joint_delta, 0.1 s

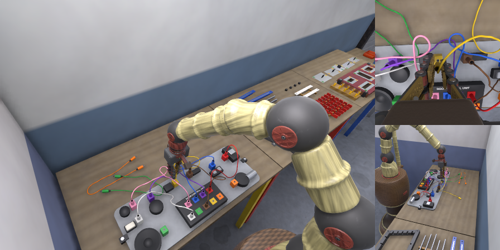R joints -23 8 31 97 0 41 10, 530 216 931, 6 2 -100, 23 -97 -1, 12. Torso joints 176. Base. Camera 31 411 1755, 64 -31 -70, -38 -92 6

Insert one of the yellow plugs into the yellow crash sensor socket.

R500519502489503507498494 B500500500
